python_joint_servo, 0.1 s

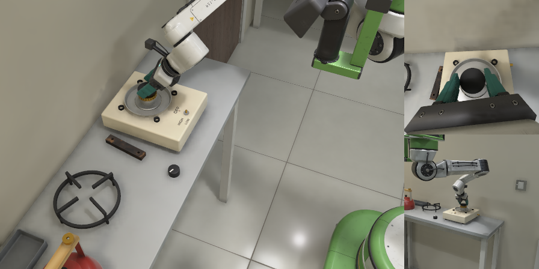R joints 33 95 -113 94 -130 47 74, 944 97 135, 65 11 -76, 16 -99 0, 57. Torso joints 516. Base. Camera 402 950 1109, 24 -59 -77, -92 -39 1
arm.servo_j([0.584, 1.653, -1.970, 1.637, -2.265, 0.812, 1.300])
arm.gripper.move(0.057)
torso.move(0.516)
base.move(0.000, 0.000, 0.000)

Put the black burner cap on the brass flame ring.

arm.servo_j([0.581, 1.636, -1.974, 1.639, -2.298, 0.818, 1.317])
arm.gripper.move(0.047)
